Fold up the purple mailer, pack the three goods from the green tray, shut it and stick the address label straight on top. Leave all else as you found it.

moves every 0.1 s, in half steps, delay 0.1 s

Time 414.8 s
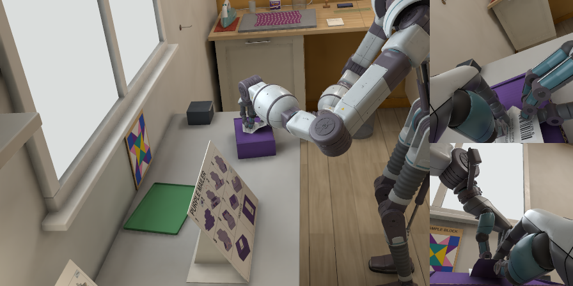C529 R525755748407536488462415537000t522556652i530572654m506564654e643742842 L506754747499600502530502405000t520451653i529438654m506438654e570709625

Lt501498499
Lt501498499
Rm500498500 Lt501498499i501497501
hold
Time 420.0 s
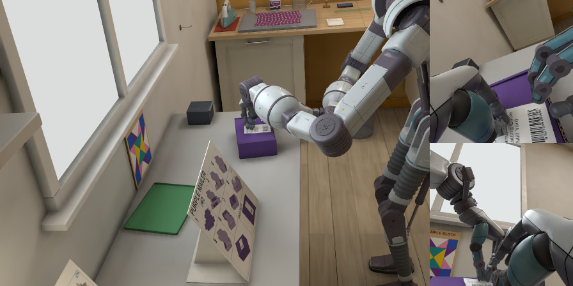C529 R533752750407535488463415537018t522539653i530577654m506578654e642738848 L507756747500600501530501405000t519448652i529438654m506438654e570710625

Re449470514
Re451470512
Re451470510
R496502500e455472507
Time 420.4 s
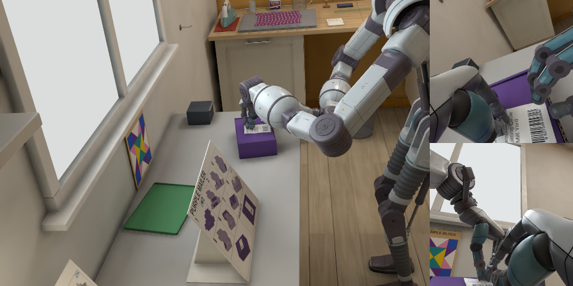C529 R533752750407535488463415537018t522539653i530577654m506578654e631732851 L507756747500600501530501405000t519448652i529438654m506438654e570710625

Re472482505
hold
hold
hold
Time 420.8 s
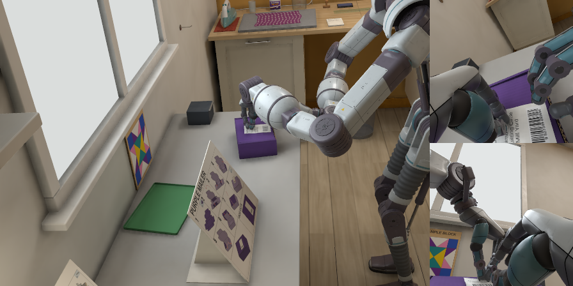C529 R533752750407536488462415537018t522539653i530577654m506578654e625728852 L507756747500600501530501405000t519448652i529438654m506438654e570710625

R516488514502496498500 L498530496498498500500
R532474534508490497500 L496530497498494500500
R526472563515478492500 L494530497
R506474584523466489500e535380621 L492530497498496500500
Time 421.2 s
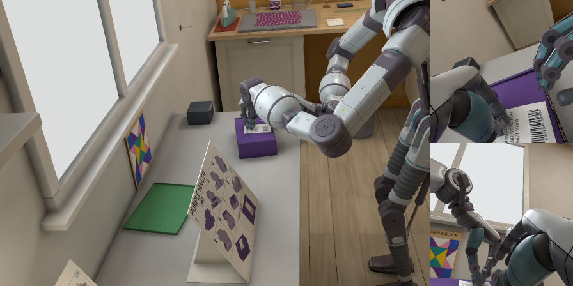C529 R538748754409538485459414532018t522539653i530577654m506578654e628724858 L507756747500600501532501405000t519448652i529438654m506438654e570710625

R495474595527460487500e542352628 L490530497498494498500
R496476597529458486500e556346616 L489530495500494498500
R496476599528456485500e570346600 L489530495500496500500t504486495
R497472605530452484500e583348585 L489530495500494502500
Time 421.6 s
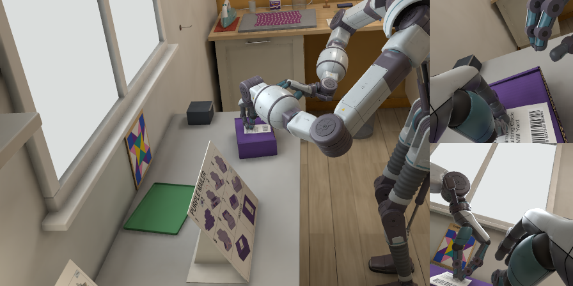C529 R539744771417549471448415506018t522539653i530577654m506578654e637697882 L507756747501600500535500406000t520448652i529438654m506438654e570710625

R496472603528454483500e584364564 L487530495
R495478591524460485500 L490530497498498500500
R493482575521466487500 L490530497
R492488565519472488500
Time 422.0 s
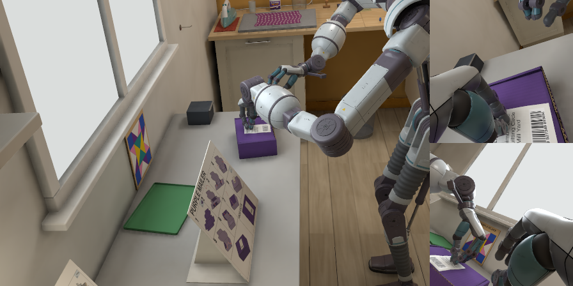C529 R540738792436564459443424469018t522539653i530577654m506578654e653670896 L506756747501600500537500407000t520448652i529437654m506438653e570710626

R491494545513482490500
Re502480504
hold
hold
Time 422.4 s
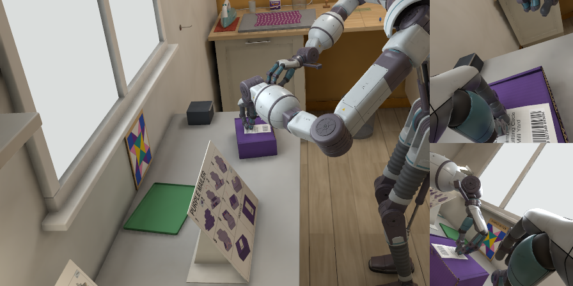C529 R540736800443570457444429457018t522539653i530577654m506578654e659662898 L506756747501600500537500407000t520448652i529437654m506438653e570710626

L498522496500504502500
L503514496500510502500
L507506495500512500500
L511498495500512500500
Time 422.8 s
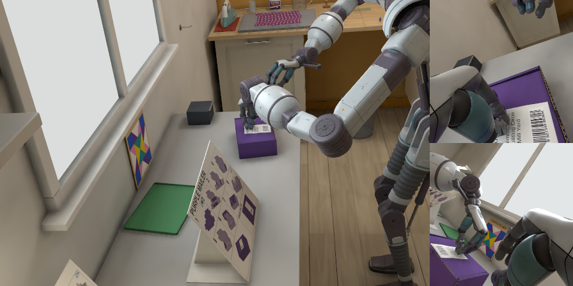C529 R540737800444571457444429457018t522539653i530577654m506578654e658661899 L507756747500600501533500406000t519448652i529437654m506438654e570710625

L512488497i500510496
L510478499
L522482501
L536494502
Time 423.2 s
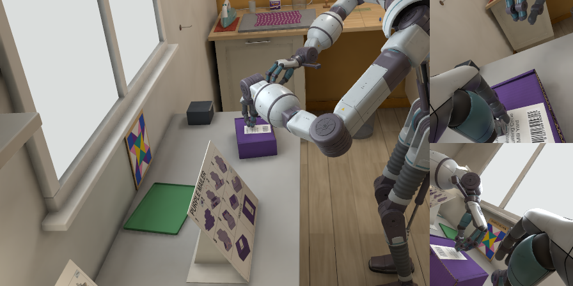C529 R539736799444571457444429457018t522539653i530577654m506578654e658661899 L508753746500600501529501404000t519448652i529437654m506438654e570709624

L534508502
L524514499
L514520498
L504522500t503493498i500505498m500501499
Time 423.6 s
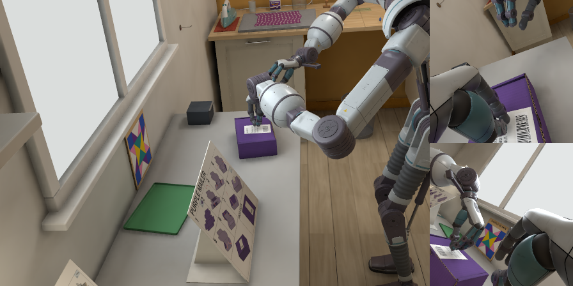C529 R539736800444571457444429457018t522539653i530577654m506578654e658661899 L515753747500600501529501404000t519448652i529437654m506438654e572710622

L500524500t502500500i501500500m500499500
L500524500t502501500
hold
L502512500t502497499i500502499m500501500
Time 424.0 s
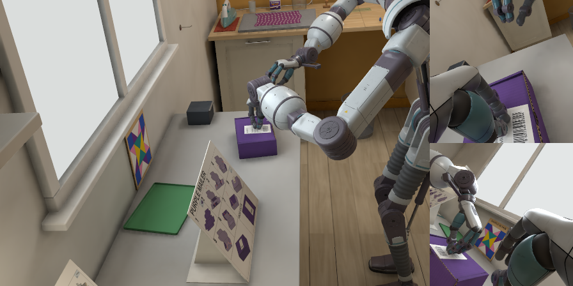C529 R540736800444571457444429457018t522539653i530577654m506578654e658661899 L515756747500600501529501404000t519449652i530437654m506437654e573711622

L502504500t503491497i499506498m500503499
L502492500t503486495i499509496m500504498
L502482500
L506476499t504486496i499510496
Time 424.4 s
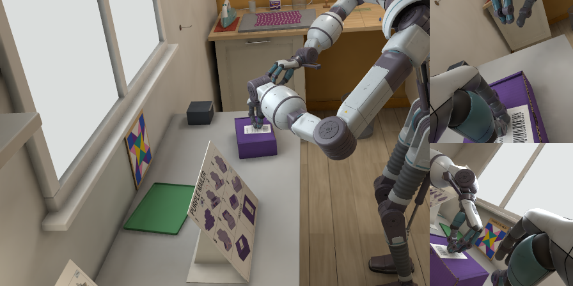C529 R539737800444571457444429457018t522539653i530577654m506578654e658661898 L516755747500600500529500404000t519448651i530437654m506438653e573711622

L524486499t504487496e497490490
L538496501e505496487
L536504502i499510496e509506491
L526508501
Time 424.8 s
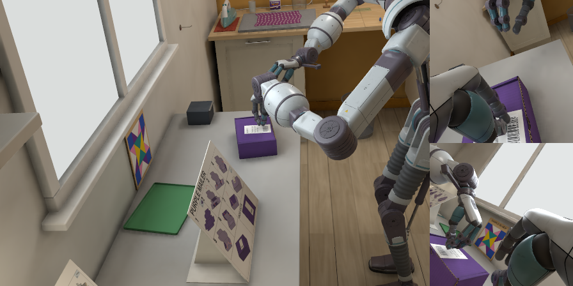C529 R540737800444571457444429457018t522539653i530577654m506578654e658662899 L520753747500600500529500404000t519447652i530437654m505438653e573709620

L514518500
L504520502t503490497i500508497m501502499
L500520500t502498499i500502499m501500500
L500520500t502501500i501500500m500499501
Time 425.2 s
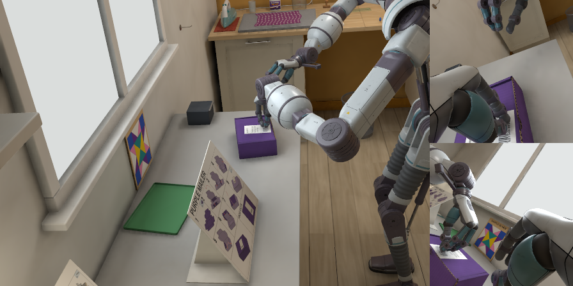C529 R539736800444571457444429457018t522539653i530577654m506578654e658661899 L523756747500600500529500404000t519448652i530437654m506437654e575711619

L500512500t502501500
Lt502498499i500502499
Lt502491497i499506498m500502499
Lt503486495i499509496m500504498
hold
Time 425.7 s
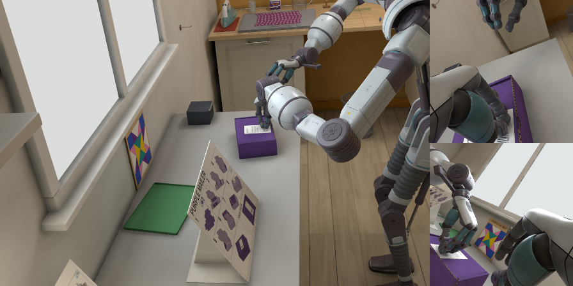C529 R540737800444571457444429457018t522539653i530577654m506578654e658662899 L523757747500600501529501404000t520448652i531437654m506437654e575712619

Li499509496
Rt500497500i500502500m500502500 L502504498t504488496
Rt500494500i500506500m500505500 L502478496t503497499i499500499m500495500
Rt500491500i500509500m500509500 L503448488500498500500t502516502i500486502m500483502
Rt500489500i500511500m500511500 L513432454504490503500t502529502i501472501m500471501
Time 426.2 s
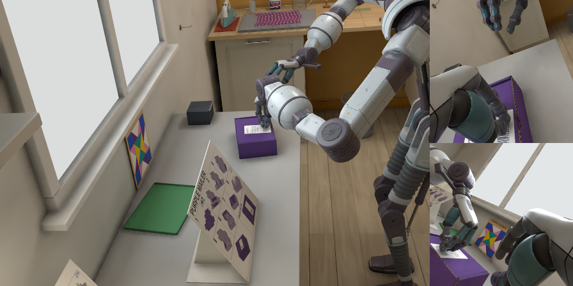C529 R540737800444571457444429457025t521535653i530581654m506581654e658662899 L524754747500600501529501404000t520447651i531436654m505435653e575711619

Rt500489500i500511500m500511500 L526440416511480505500t501529502i501475501m501476501
L535450389515472506500t500518500i499482499m501484499
L538452379517470508500m500494500
L540456376517470508500
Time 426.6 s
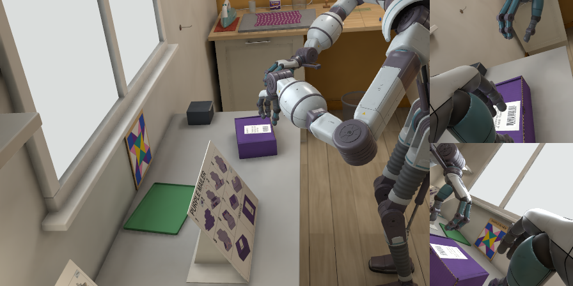C529 R539737800444571457444429457047t521525653i530592654m506592654e658662899 L527742732496600507541508409046t521476653i531410655m506409654e585705602

L538458381515470508500
L535460387515472506500
L533464393513474507500
L523474425509482505500
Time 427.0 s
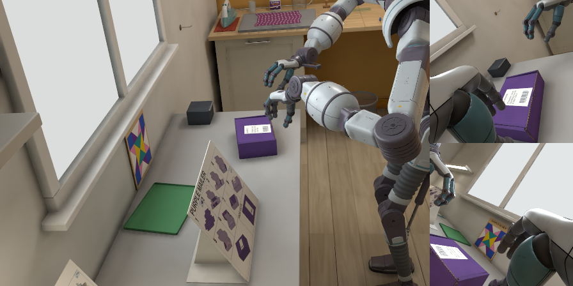C529 R540736800444571457444429457050t521523653i530593654m506593654e658662899 L536731704485597517560523424050t521477653i530407654m505407655e609690576

L510490469504492502500
hold
hold
hold
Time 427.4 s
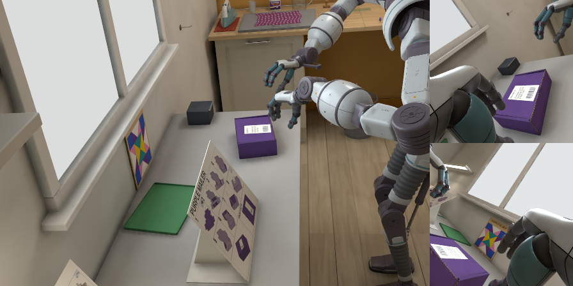C529 R540737800444571457444429458050t521523653i530593654m506593654e658662899 L538729698483597520564526428050t521478653i530407654m505407655e618679568

L502500498
hold
R506498499
R506498499
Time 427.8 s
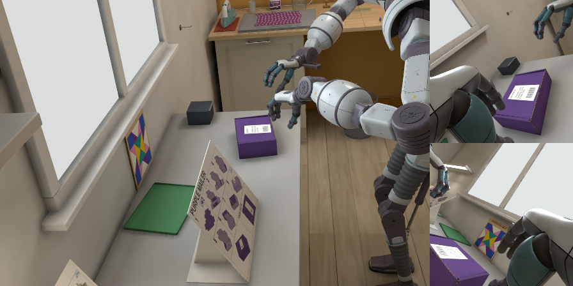C529 R540736799444571457444429457050t521523653i530593654m506593654e658662899 L538728698483597519564526428050t521478653i530407654m505407655e618678568

hold
hold
hold
hold
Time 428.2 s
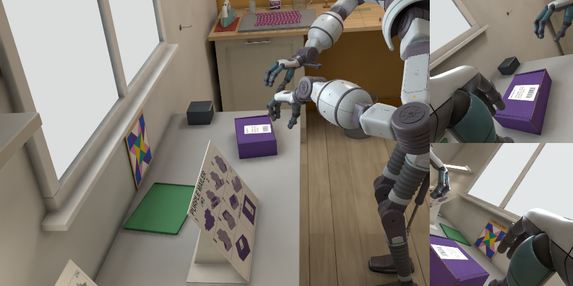C529 R540736799444571457444429457050t521523653i530593654m506593654e659661899 L538729698483597519564526428050t521478653i530407654m505407655e618678568

hold
hold
hold
hold
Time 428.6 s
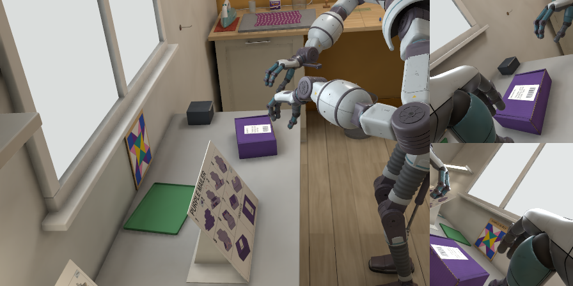C529 R540736799444571457444429457050t521523653i530593654m506593654e659661899 L538729698483597519564526428050t521478653i530407654m505407655e618678568

done
